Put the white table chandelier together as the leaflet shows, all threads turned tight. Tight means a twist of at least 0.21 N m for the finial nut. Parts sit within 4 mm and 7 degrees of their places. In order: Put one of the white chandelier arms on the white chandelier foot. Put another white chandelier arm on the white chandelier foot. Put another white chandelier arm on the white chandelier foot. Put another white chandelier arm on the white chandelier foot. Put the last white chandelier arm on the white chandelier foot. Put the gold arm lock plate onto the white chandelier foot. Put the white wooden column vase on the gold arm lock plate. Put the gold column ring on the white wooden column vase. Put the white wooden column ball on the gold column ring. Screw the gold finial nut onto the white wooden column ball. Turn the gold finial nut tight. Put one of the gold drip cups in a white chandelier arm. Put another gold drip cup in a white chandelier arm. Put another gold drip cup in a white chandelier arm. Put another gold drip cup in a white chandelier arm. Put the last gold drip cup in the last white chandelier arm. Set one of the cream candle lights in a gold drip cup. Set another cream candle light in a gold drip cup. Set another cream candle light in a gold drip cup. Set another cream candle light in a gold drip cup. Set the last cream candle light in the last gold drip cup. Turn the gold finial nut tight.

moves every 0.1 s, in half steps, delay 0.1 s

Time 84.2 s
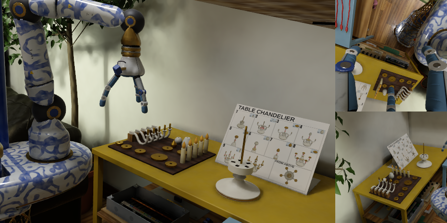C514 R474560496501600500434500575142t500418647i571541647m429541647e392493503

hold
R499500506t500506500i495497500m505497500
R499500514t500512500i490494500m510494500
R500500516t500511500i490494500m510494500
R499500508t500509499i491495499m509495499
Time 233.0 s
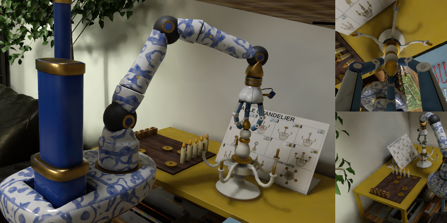C514 R580580529499600501514501401038t500473647i523513647m477513646e500501527

R500498500500390500500
R502498499500388500500
R502498499500388500500
R500498500500388500500
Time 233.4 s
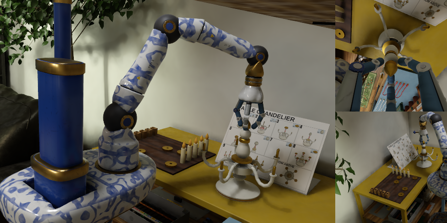C514 R580580529500600500583500444038t500473647i523513647m477513646e500500523

R498500501500388500500
R500500500500388500500
R500498500500388500500
R500498500500390500500
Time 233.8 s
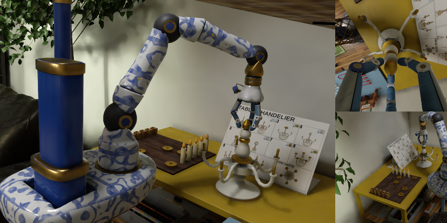C514 R580580529500600499599500514038t500473647i523513647m477513646e500499520

R500498500500390500500
R500498500500388500500
R500500500498388501500
R498500501498388501500
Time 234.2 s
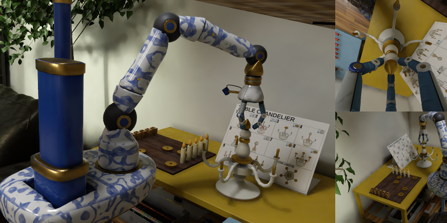C514 R580580529501600499556500583038t500473647i523513647m477513646e500499517

R501498502501388502500
R500498500500388500500
R500500500500388500500
R500498500498388501500
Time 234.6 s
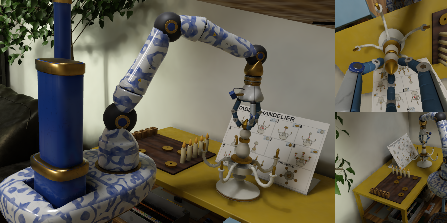C514 R580580529501600500475500597038t500473647i523513647m477513646e501499515

R499498498498388501500
R500498500500388500500
R500498500500392500500
R500500500498404501500
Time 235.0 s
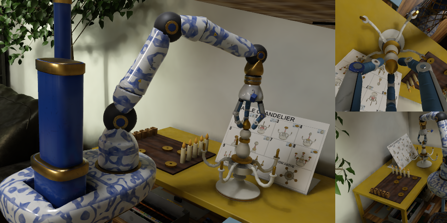C514 R580579529501600500408501539038t500473647i523513647m477513646e501499512

R500500500498424501500t500504500i497499500m502499500
R500500500500456500500t500506500i495498500m504498500
Rt500506500i495497500
R500498500500498500500t500506500i495497500m504498500
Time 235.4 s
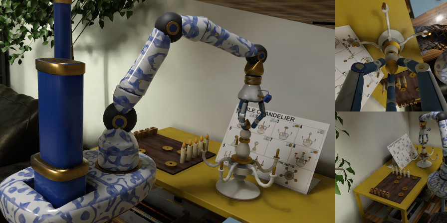C514 R580579529501600500401501512029t500479647i519511647m480511646e501499511

Rt500506499i500500499m504498500
R500500500t500501499i500500499m504498500
Rt500504498i494496498m503498499
Rt500508497i488493496m507496497
Rt500512495i485491493m511494494
Rm511494494
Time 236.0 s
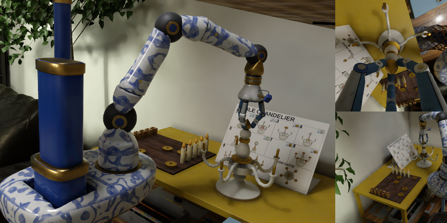C514 R580579529501600500401501512025t500481647i518511647m482510647e502499511

R500500500500506500500
R500502500500532500500i487492494
R500504500500562500500
R500504500502586499500
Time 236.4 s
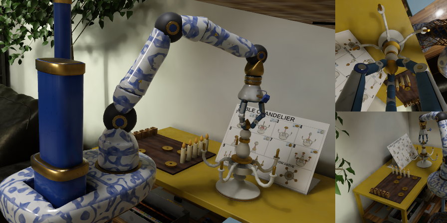C514 R580580529501600500410501543025t500481647i518511647m482510646e502499512

R498504501502604499500t500512495i485491493m512493494
R498504501500612500500t500513495i483490492m514492493
R500504503500612500500t500514494i482490491m515491492
R500504503502612499500
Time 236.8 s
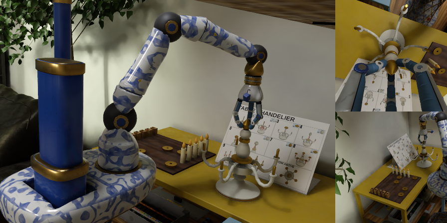C514 R580580529501600499469501595024t500481647i518510647m483510646e501499514

R501504502502612499500
R501504502500612500500
R501504502500614500500
R501504502502614499500
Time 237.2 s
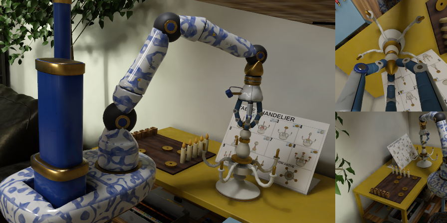C514 R580580529501600499541500591024t500481647i518510647m483510646e501499517

R501504502502612499500
R503504503502612499500
R503504503500612500500
R501504502500612500500
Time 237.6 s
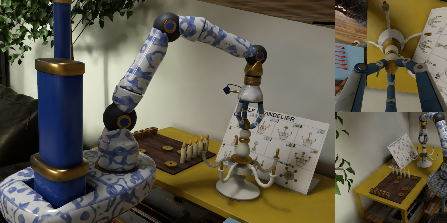C514 R579580529500600500595500530024t500481647i518510647m482510646e500499519

R503504500502614499500
R503504500500614497500
R503504500500612500500
R503504500500612500500
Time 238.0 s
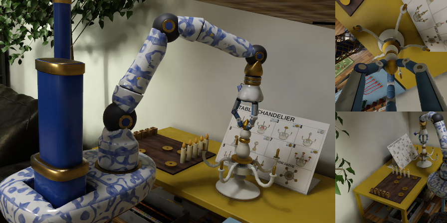C514 R579580529500600500586500449024t500481647i518510647m482510646e500500522

R503504500500614500500
R503504500500614500500
R502504499500612500500
R502504499499612498500e497506525
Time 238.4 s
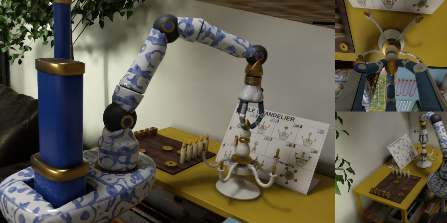C514 R580580529501600500509500400024t500481647i517511647m482510646e500500525

R502504499500612500500
R502504499500612500500
R502504499498614501500
R500504500498614501500
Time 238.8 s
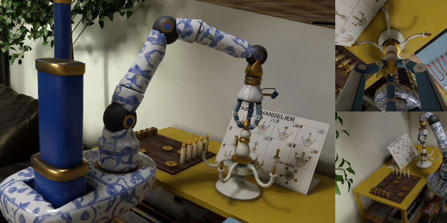C514 R580580529501600500440501420024t500481647i517511647m482510646e499502530

R500504500500610500500
R499504498500598500500
R500504500500578500500
R500504500500546500500
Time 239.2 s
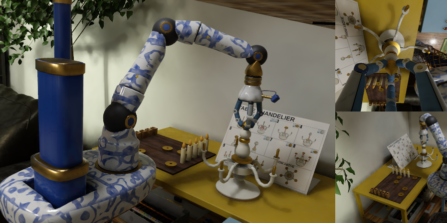C514 R580580529501600500402501479024t500482647i518511647m482510646e499503535

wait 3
Rt500507497i491494496m509496496
Rt500501500i499500500m501500500
Rt500499500i501500500m499500500
Rt500498500i501501500m499501500
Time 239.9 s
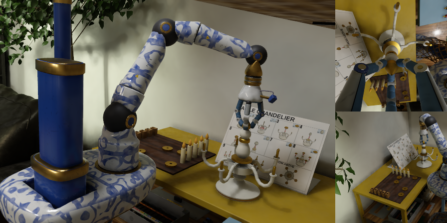C514 R580580529501600500401501486028t500480647i519512647m481511646e499503535

Rt500498500i501501500m498501500
Rt500498500i502501500m498501500
Rt500494500i504502500m495503500
Rm497502500
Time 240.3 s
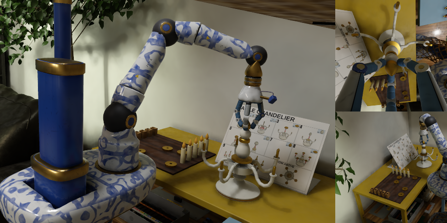C514 R580580529501600500401501486033t500477647i521513647m478512646e499503535

hold
hold
R500500500500484500500
R500500500500454500500
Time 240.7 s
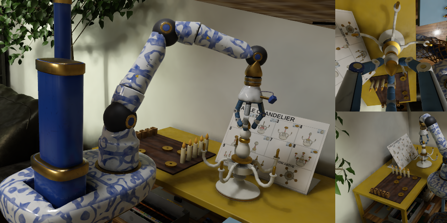C514 R580580529501600500403501476039t500473647i524514647m476513646e499503535

R500500500498424501500
R500498500498402501500
R500498500500392500500
R500498500500390500500
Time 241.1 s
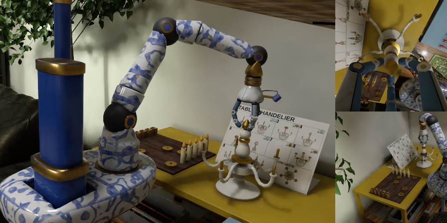C514 R580580529501600500444500417039t500473647i524514647m476513646e499502531

R500498500500388500500
R500500500500388500500
R499500498501388502500
R500498500501388502500
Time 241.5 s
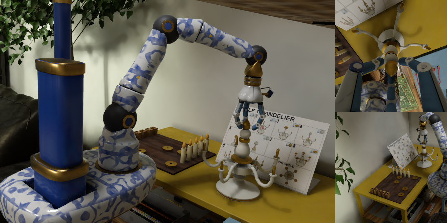C514 R580580529501600500514500401039t500473647i524514647m476513646e499500526

R500498500500388500500
R500500500500388500500
R500500500500390500500
R500498500500390500500
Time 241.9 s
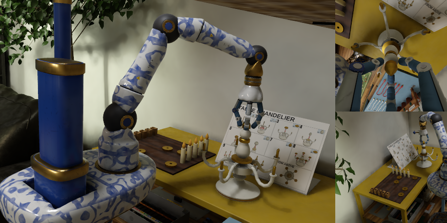C514 R580580529501600500583499444039t500473647i524514647m476513646e500500523

R500498500500388500500
R500500500500388500500
R500500500498388501500
R500498500498388501500
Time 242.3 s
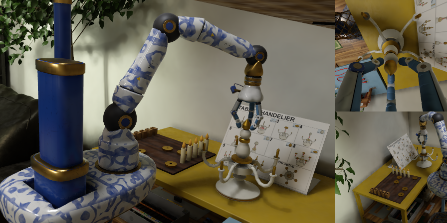C514 R580580529501600500597499525039t500473647i524514647m476513646e500499520

R500498500500388500500
R500500500500388500500
R500500500498388501500
R500500500498388501500
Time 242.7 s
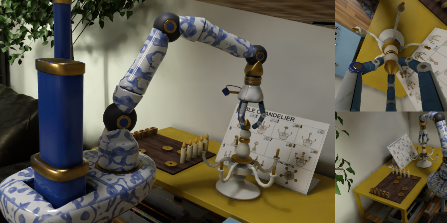C514 R580580529501600500537500593039t500473647i524514647m476513646e500499517

R500500500500388500500
R499498498500390500500
R500498500498390501500
R500500500498388501500
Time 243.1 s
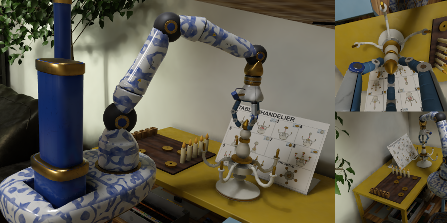C514 R580580529501600500465501594039t500473647i524514647m476513646e501499514

R500500500500388500500
R500498500500388500500
R500498500498396501500
R500500500498412501500
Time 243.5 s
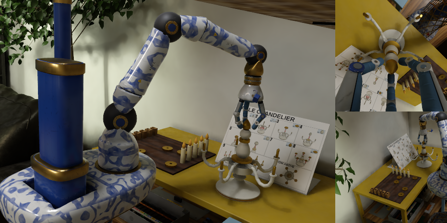C514 R580580529501600499405501531039t500473647i524514647m476513646e501499512

R500500500500440500500t500506499i495497499m504498500
R500500500500472500500
Rt500506499i495497499m504498500
Rt500505500i496497500m504498500
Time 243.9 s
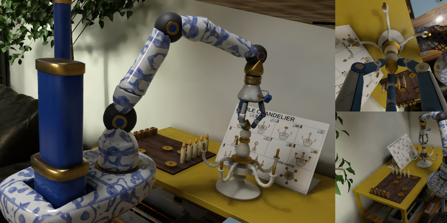C514 R580580529501600499401501511029t500478646i520512646m480512646e502499511

Ri501500500m504498500
Rt500499500i501500500m501499500
Rt500504498i493496497m506497497
Rt500509496i487493494m510494495
R500500500500516500500i489494495
R500504500500546500500t500509496i489493495m510494495
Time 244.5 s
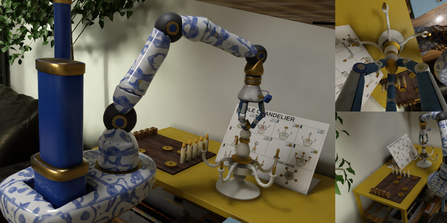C514 R580580529501600499401501513025t500480646i518511646m482510646e502499511

R500504500502576499500
R500504500502596499500t500509496i488493495m511493495
R500504500500608500500t500510496i486493494m512492494
R498502501500612500500t500511495i484492493m513491493
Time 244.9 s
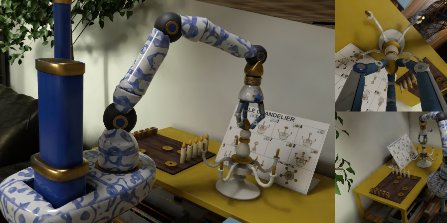C514 R580580529501600500433501574025t500481646i519510646m483510646e501499513

R498502501500614500500t500512494i484492492m514490492
R498504501502614499500
R501504502502612499500
R501502502502612499500
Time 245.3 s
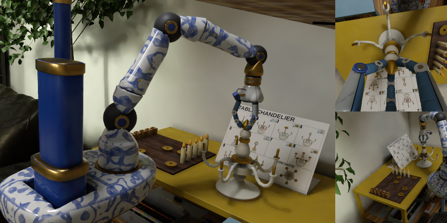C514 R580580529501600500500500600024t500481646i518510646m483510646e501499516

R501502502501612502500
R501502502500612500500
R501502502500612500500
R501502502502612499500
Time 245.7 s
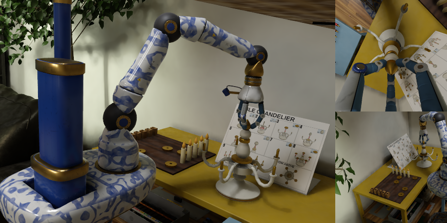C514 R580580529500600499575500567024t500480646i518509646m483509646e500499518

R501502502502612499500
R501502502500612500500
R501502502500612500500
R501502502499612498500
